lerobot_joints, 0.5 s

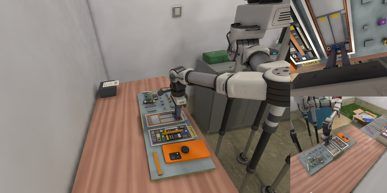R joints -75 92 102 138 98 81 -64, 556 38 33, 0 0 -100, 1 -100 0, 16. Torso joints 686. Base. Camera 750 642 544, -5 -85 -53, -99 12 -11
{"j1.pos": -74.9, "j2.pos": 91.8, "j3.pos": 102.1, "j4.pos": 138.1, "j5.pos": 98.2, "j6.pos": 80.7, "j7.pos": -64.0, "grip.pos": 15, "t1.pos": 685.5, "forward.pos": 0.0, "left.pos": 0.0, "turn_left.pos": 0.0}

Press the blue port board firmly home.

{"j1.pos": -75.0, "j2.pos": 92.2, "j3.pos": 101.1, "j4.pos": 138.3, "j5.pos": 97.1, "j6.pos": 81.1, "j7.pos": -64.0, "grip.pos": 0, "t1.pos": 685.5, "forward.pos": 0.2, "left.pos": 0.0, "turn_left.pos": 0.0}
